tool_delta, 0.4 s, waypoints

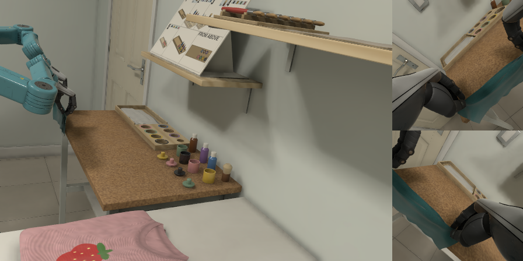R -494 489 1473, 0 100 0, 88 0 48, 0, tips 15 43 122, 21 55 125, 4 56 124. L -583 468 1642, 0 100 0, -88 0 -48, 0, tips 16 -41 123, 21 -53 125, 4 -52 124. Base. Camera 563, 5 32 95, 99 -15 0

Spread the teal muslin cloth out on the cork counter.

R500483510500500500500t502509497i499491497m500498498 L501520509500500500500t501490496i499508497m500502499 B500500500
